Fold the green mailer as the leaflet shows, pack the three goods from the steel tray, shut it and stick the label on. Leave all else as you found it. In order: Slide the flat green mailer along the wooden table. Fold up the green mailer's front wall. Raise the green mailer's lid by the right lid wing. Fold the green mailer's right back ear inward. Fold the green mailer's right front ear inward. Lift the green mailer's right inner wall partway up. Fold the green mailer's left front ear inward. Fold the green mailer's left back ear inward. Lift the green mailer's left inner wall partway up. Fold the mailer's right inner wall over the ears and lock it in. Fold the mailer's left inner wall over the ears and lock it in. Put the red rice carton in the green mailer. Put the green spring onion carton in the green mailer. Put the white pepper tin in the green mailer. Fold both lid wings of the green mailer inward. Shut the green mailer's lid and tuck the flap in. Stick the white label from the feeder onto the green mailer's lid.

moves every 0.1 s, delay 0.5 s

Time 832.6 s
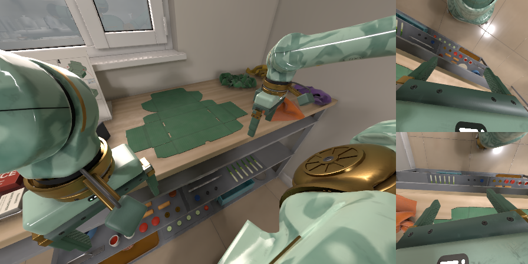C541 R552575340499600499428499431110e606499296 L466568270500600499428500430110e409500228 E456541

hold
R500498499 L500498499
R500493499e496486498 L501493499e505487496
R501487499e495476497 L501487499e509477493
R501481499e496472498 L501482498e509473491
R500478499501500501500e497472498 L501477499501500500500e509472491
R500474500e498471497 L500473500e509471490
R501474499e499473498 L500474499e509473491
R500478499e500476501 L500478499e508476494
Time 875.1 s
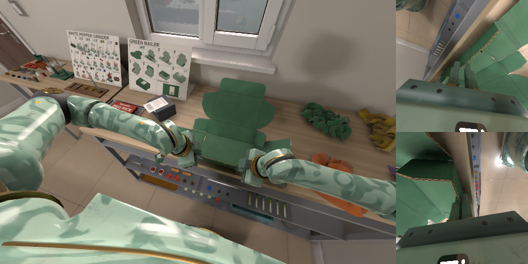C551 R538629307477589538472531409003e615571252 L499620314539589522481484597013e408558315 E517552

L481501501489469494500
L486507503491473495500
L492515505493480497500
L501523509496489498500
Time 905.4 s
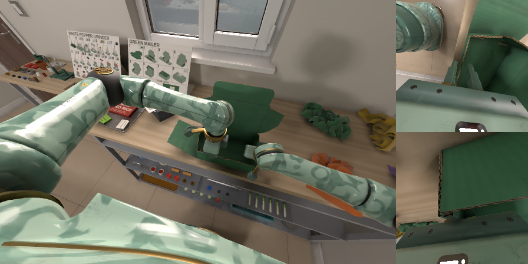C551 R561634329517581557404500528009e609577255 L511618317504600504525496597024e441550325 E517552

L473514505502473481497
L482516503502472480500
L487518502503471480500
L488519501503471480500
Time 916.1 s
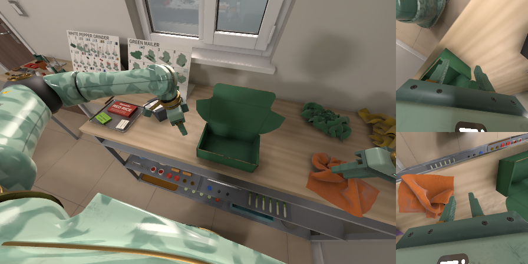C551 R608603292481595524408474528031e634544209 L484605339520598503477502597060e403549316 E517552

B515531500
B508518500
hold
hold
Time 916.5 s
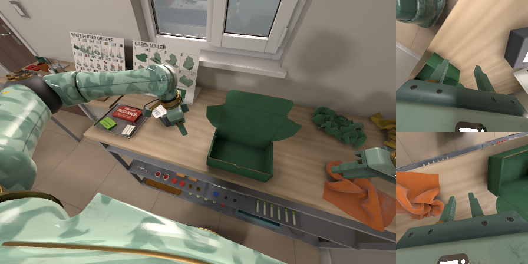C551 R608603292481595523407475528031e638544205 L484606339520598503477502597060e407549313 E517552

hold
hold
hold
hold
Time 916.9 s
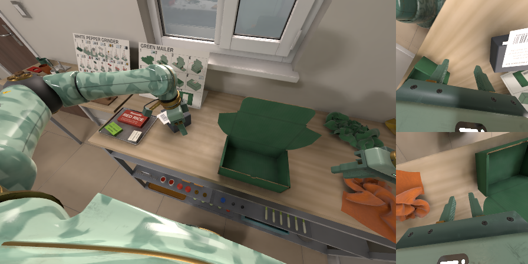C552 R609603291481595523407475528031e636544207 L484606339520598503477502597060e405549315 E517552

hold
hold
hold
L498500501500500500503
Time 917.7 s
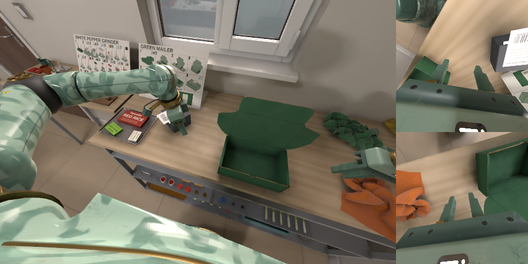C551 R608603292481595523407475528031e635544208 L484606339520598503477502597060e404549316 E517552

L451504529501512504500
L448504531501512505506
L447504531501512505500
L448504530501513505506
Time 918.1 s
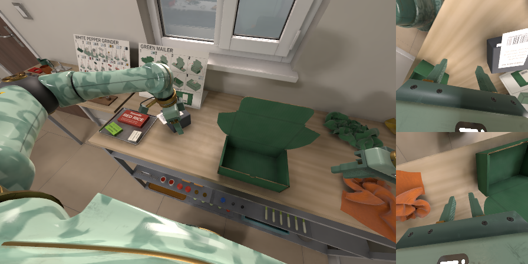C551 R608603292481595523407475528031e635544208 L478606342518598502482501598067e402549315 E517552

L448504531501513505500
L447504531501513506506
L448504531502513506500
L449506531502512505503
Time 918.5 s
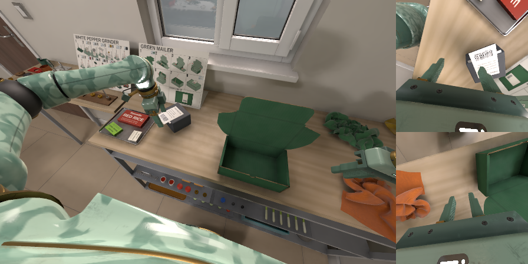C551 R608603292481595523407475528031e635544208 L457608355513599500499500600080e395548310 E517552

L454512526501510504500
L462520521501508504500
L471529515
L480534509501502501500
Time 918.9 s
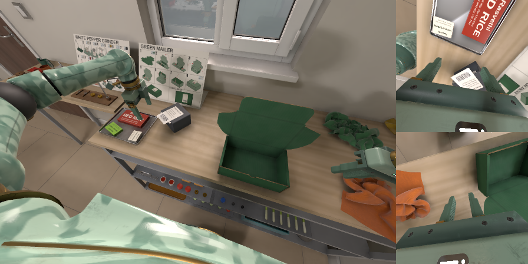C551 R608603292481595523407475528031e635544208 L434610368506600499520500598092e393548308 E517552

L486531505
L491522503
L496512502
hold
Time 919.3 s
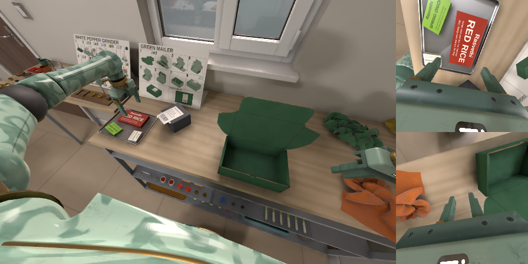C551 R608603292481595523407475528031e635544208 L416616379501600499533501594095e396551310 E517552

hold
hold
L500508501
L499515503
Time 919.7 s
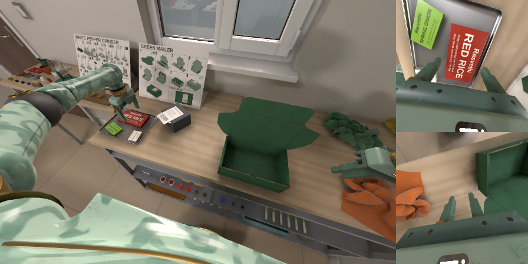C551 R608603292481595523407475528031e635544208 L410628381501600499534500594095e401557311 E517552

L500517502
L500515500
L500509500
L499504500
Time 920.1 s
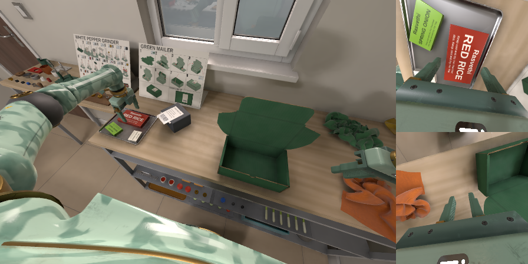C551 R608603292481595523407475528031e635544208 L410629381500600500534500594095e401557311 E517552

hold
hold
L500500499500499500481
hold
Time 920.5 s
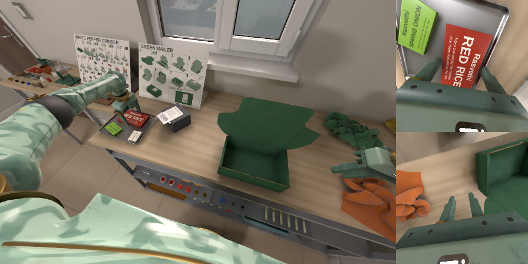C551 R608603292481595523407475528031e635544208 L409636382500600500534500594095e404560312 E517552

hold
hold
hold
hold
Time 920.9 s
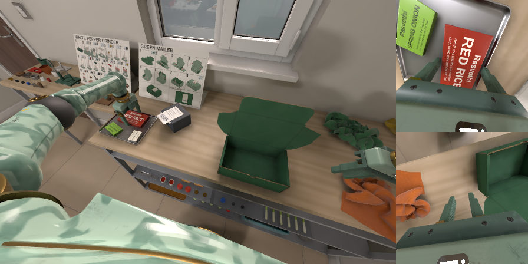C551 R608603292481595523407475528031e635544208 L409636382500600500534500594095e405561313 E517552

L500490500
L501478500e490487499
L503465499e485480497
L507456497
L518453491500500500500
L529457484
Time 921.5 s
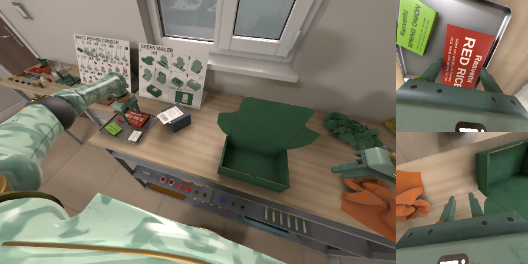C551 R608603292481595523407475528031e635544208 L409635382500600500533500594085e404560312 E517552

L540472476
L549488470
L552497468
L554499467
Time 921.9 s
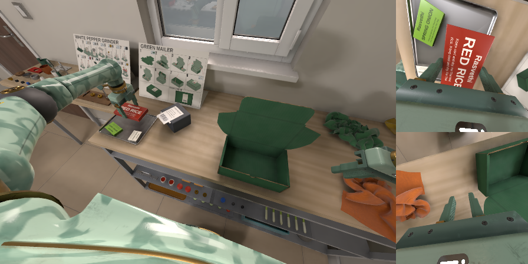C551 R608603292481595523407475528031e635544208 L412621381500600500533500594085e399554311 E517552

L554499467499499499500
L554499468
L553499467
L553499467500500500500
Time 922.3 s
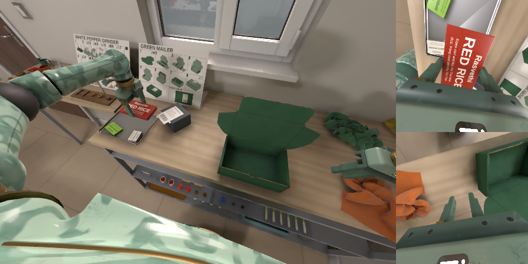C551 R608603292481595523407475528031e635544208 L430611370500600501533500594085e394549308 E517552

L553499467e525499515
L554499467500499499500
L553498467
L553499467
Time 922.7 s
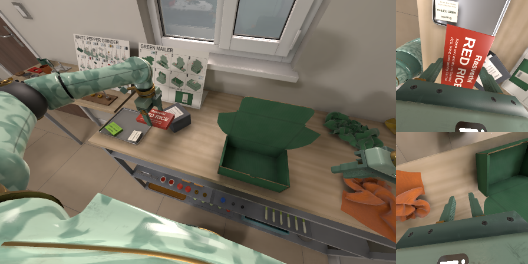C551 R608603292481595523407475528031e635544208 L456611354500600500532500595085e398550312 E517552

L552498468499500500500
L553499468
L553499470
L554499472500499499500
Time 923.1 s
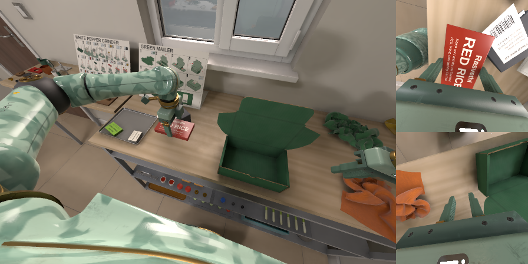C551 R608603292481595523407475528031e635544208 L477612342500600501531500595085e407550317 E517552

L555500475
L557500479
L559500483
L560501487
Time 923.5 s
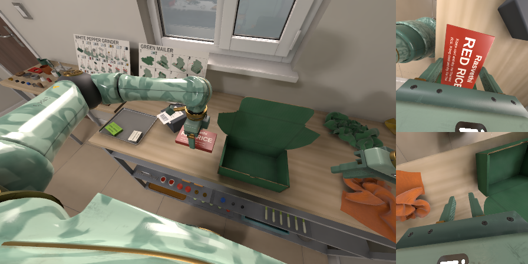C551 R608603292481595523407475528031e635544208 L500612328499600500531500595085e426551323 E517552

L558503489
L552508490
L535521494
L515534498
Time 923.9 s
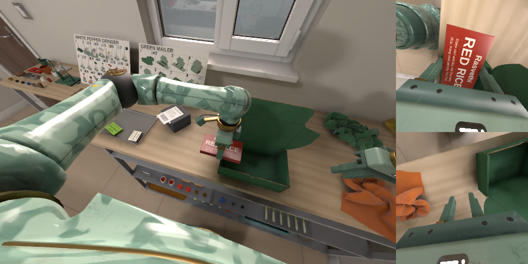C551 R608603292481595523407475528031e635544208 L524612319499600500530500595085e450551324 E517552

L504539501
L500537501
L499528501
L498519501
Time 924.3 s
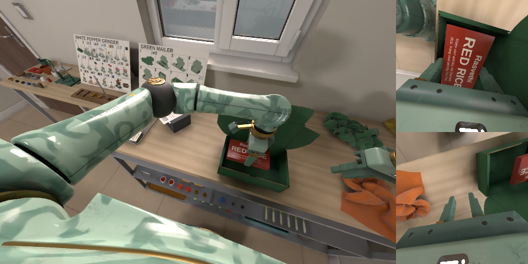C551 R608603292481595523407475528031e635544208 L548615314499600500530500595085e475552317 E517552

L498513501
L499510501
hold
L499501500
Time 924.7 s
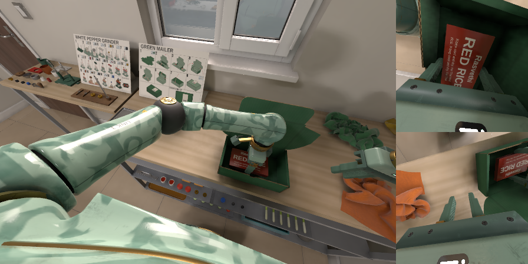C551 R608603292481595523407475528031e635544208 L550631314500600500530500595085e480562311 E517552

hold
hold
hold
hold
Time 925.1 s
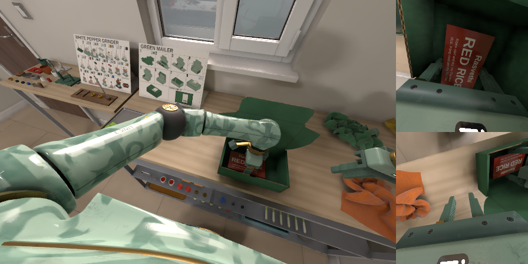C551 R608603292481595523407475528031e635544208 L550637314500600500530500595085e480566310 E517552

L500500499
L500502499
L500505500
L500499500
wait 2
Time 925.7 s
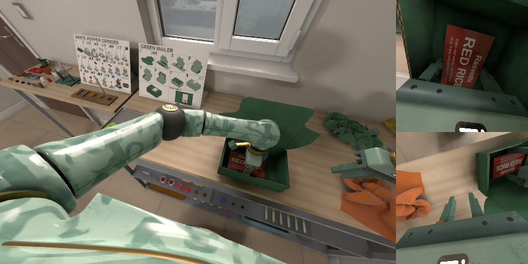C551 R608603292481595523407475528031e635544208 L550637314500600500530500595085e480566310 E517552

hold
L499499499
hold
L500500500500500500511
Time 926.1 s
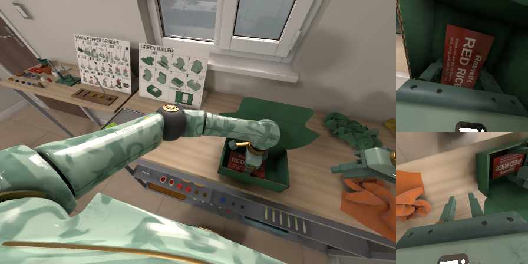C551 R608603292481595523407475528031e635544208 L550637314500600500530500595085e480566310 E517552

hold
hold
hold
L499495500
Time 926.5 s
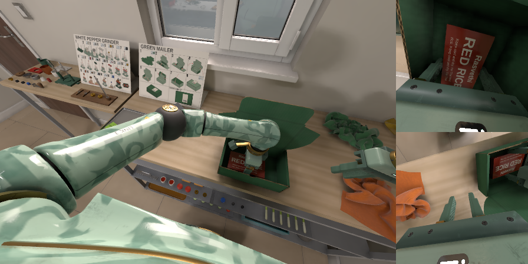C551 R608603292481595523407475528031e635544208 L550637314500600500530500595085e480566310 E517552

L499486500
L500473499
L500459499
L493452499500498500500
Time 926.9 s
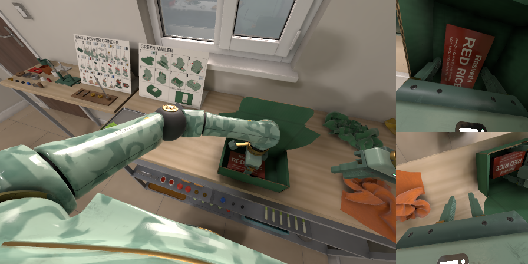C551 R608603292481595523407475528031e635544208 L550637314500600500530500595096e480566309 E517552

L481454500499495500500
L466464503499490501500
L451480505499485501500
L441492507499482501500
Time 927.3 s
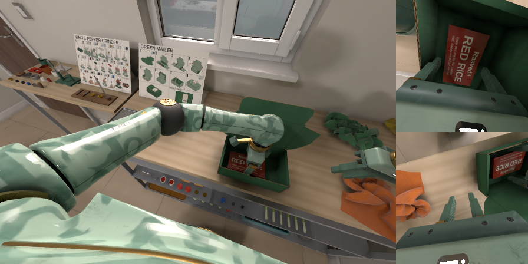C551 R608603292481595523407475528031e635544208 L550629314500600500530500595096e479563311 E517552

L438496509499481501500
L439497512500483501500
L439499515499484501500
L440500518499486501500
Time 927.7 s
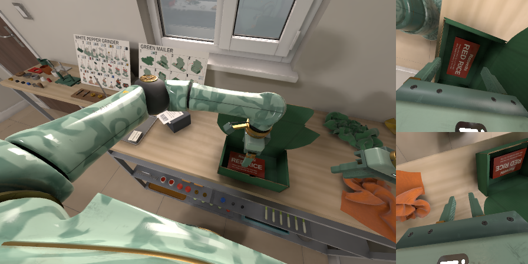C551 R608603292481595523407474528031e635544208 L540611315501600501520499598096e470552319 E517552

L441501520499487501500
L441501522500487501500
L442501522500488501500
L441501523500488501500
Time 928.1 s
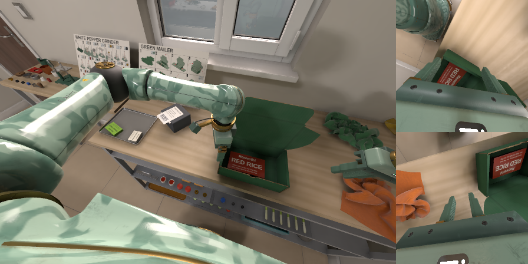C551 R608603292481595523407474528031e635544208 L510610320501600500490500600096e439546326 E517552

L441501523499488501500
L442501522500488501500
L442501522500488501500
L442501522500488500500
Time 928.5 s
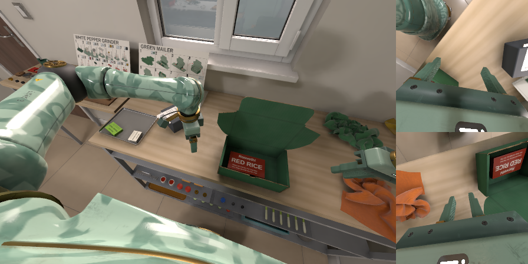C551 R608603292481595523407474528031e635544208 L488610328501600500474500596096e420545323 E517552

L442501522500488500500
L442500522500488501500
L443500522500488501500
L443501522500488501500
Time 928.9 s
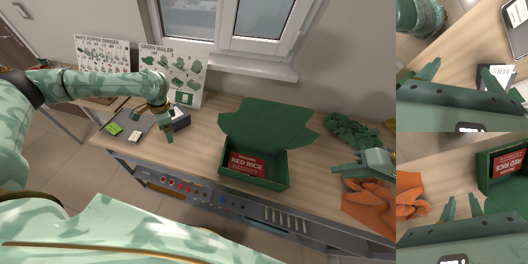C551 R608603292481595523407474528031e635544208 L463610337500600500457500590096e399544313 E517552

L443501522500488501500
L444500522500488500500
L443500522501488500500
L446506520501489501500
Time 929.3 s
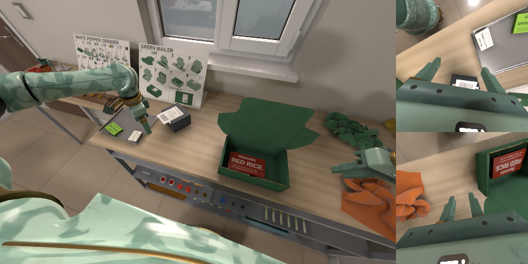C551 R608603292481595523407475528031e635544208 L438611347501600499441501581096e385543302 E517552

L454515517500492501500
L465524514500495501500
L475533510501497501500
L483534506
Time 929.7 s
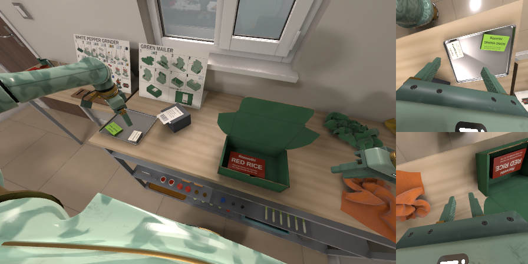C551 R608603292481595523407475528031e635544208 L413611357501600499428501569096e380542295 E517552

L488529503
L494520502
L498509501
hold
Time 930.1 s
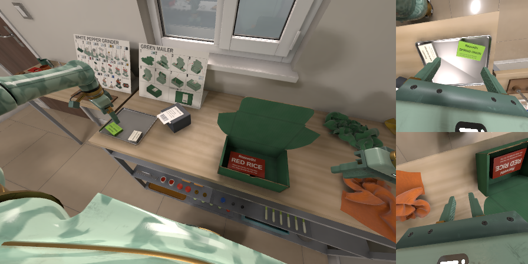C551 R608603292481595523407475528031e635544208 L395619363500600499420501561096e380544295 E517552

hold
hold
L501508500500500500497
L501516499500500500497
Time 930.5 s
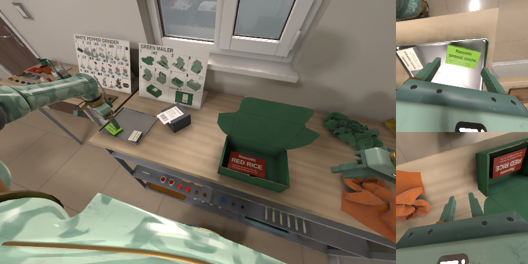C551 R608603292481595523407475528031e635544208 L390630365500600500420500560096e383549298 E517552

L501518499e505503505
L500515500e505503505
L500509501
L500504499
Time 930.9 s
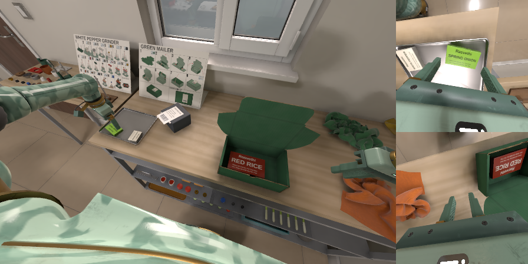C551 R608603292481595523407475528031e635544208 L390631365500600500420500560093e383550298 E517552

L500500500
hold
L500500500500500500484
hold
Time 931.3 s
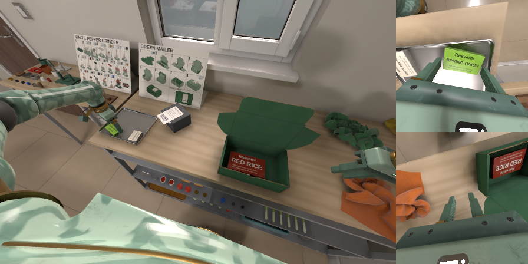C551 R608603292481595523407475528031e635544208 L390637365500600500420500560093e385551300 E517552

hold
hold
L500499499500500500492
hold
L500500500
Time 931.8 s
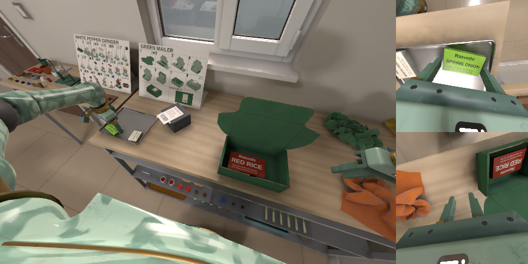C551 R608603292481595523407475528031e635544208 L390638365500600500420500560084e385552300 E517552

L500500500500500500504
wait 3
L500489500
L500478500
L503466498
L508458497
L519454493499503500500
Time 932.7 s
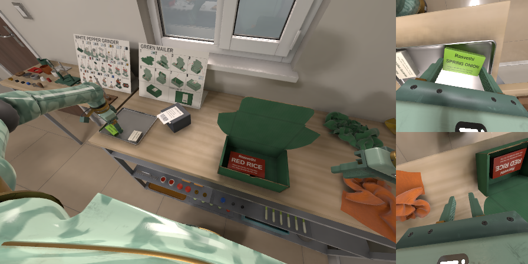C551 R608603292481595523407475528031e635544208 L390638365500600500420500560083e385551300 E517552

L532458488499507500500
L545474483499511500500
L555490480499514499500
L559499479499516499500
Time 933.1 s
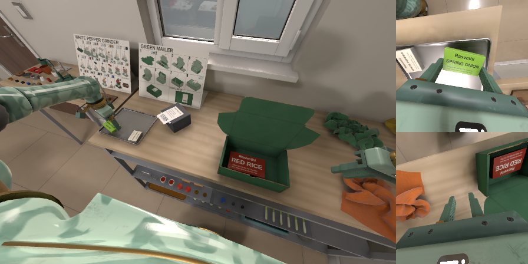C551 R608603292481595523407475528031e635544208 L391629365500600500420500560083e383548298 E517552

L559500478500516499500
L560500477500516500500e512501514
L559500477499516500500e517501519
L560500478499517499500e520502521
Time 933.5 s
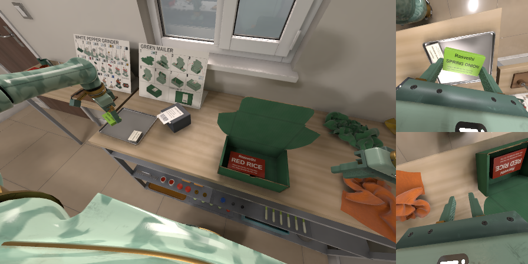C551 R608603292481595523407475528031e635544208 L404613360499600500426499568083e379542294 E517552

L559500478499517499500
L559500478500516499500
L559500478500516500500
L558499477500516500500
